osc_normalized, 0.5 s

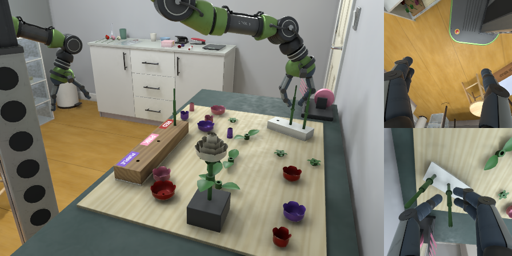R 637 -516 963, 0 1 -100, -70 72 1, 21, tips 0 -19 145, 12 18 147, -12 18 147. L 141 220 868, 15 0 -99, -99 0 -15, 126, tips 0 75 145, 12 -74 147, -12 -74 147. Base. Camera -239 -1040 1308, 58 70 -42, 77 -64 0

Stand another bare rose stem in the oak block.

[0.002, 0.000, -0.083, 0.000, 0.000, 0.000, 0.86, 0.000, 0.037, 0.001, 0.000, -0.047, -0.006, 0.000, -0.042, 0.001, 0.000, 0.000, 0.000, 0.000, 0.000, 0.000, -1.00, 0.000, 0.000, 0.000, 0.000, 0.000, 0.000, 0.000, 0.000, 0.000, 0.000, 0.000, 0.000]
